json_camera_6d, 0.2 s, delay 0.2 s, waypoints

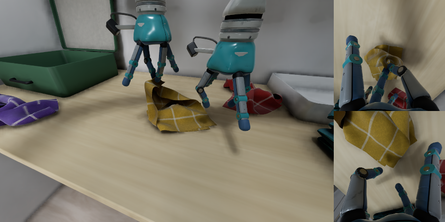R 123 -19 280, 1 83 56, 100 -4 4, 43, tips 0 -28 123, 94 0 111, 0 29 123, -95 0 110. L -30 -95 318, 1 83 56, -69 -40 61, 0, tips 0 4 124, 85 0 118, 0 -7 127, -81 0 120. Base. Head 2 34. Camera 1015, 0 -83 -56
{"right": {"position": [0.123, -0.019, 0.280], "rotation": [-0.052, -0.559, 0.828, 0.999, -0.036, 0.038], "gripper": 0.043, "thumb": [0.000, -0.028, 0.123], "index": [0.094, 0.000, 0.111], "middle": [0.000, 0.029, 0.123], "ring": [-0.095, 0.000, 0.110]}, "left": {"position": [-0.030, -0.095, 0.318], "rotation": [-0.728, 0.389, -0.564, -0.685, -0.405, 0.606], "gripper": 0.000, "thumb": [0.000, 0.004, 0.124], "index": [0.085, 0.000, 0.118], "middle": [0.000, -0.007, 0.127], "ring": [-0.081, 0.000, 0.120]}, "base": [0.000, 0.000, 0.000], "head": [0.036, 0.592]}

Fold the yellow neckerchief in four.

{"right": {"position": [0.117, -0.014, 0.287], "rotation": [-0.150, -0.551, 0.821, 0.989, -0.087, 0.123], "gripper": 0.043, "thumb": [0.000, -0.028, 0.123], "index": [0.096, 0.000, 0.109], "middle": [0.000, 0.029, 0.123], "ring": [-0.096, 0.000, 0.108]}, "left": {"position": [-0.029, -0.123, 0.292], "rotation": [-0.728, 0.389, -0.564, -0.685, -0.404, 0.606], "gripper": 0.000, "thumb": [0.000, -0.027, 0.099], "index": [0.085, 0.000, 0.118], "middle": [0.000, 0.039, 0.084], "ring": [-0.085, 0.000, 0.117]}, "base": [0.000, 0.000, -0.001], "head": [0.036, 0.592]}
